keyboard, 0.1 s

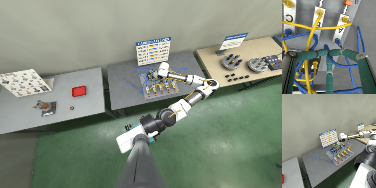R 122 978 534, -25 97 8, -97 -25 4, 3, tips 0 -10 199, 5 4 199, -5 4 200. Base. Head -28 69. Camera 1139, 0 93 36, 100 0 0

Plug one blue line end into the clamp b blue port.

> d6 f4 w4 z5
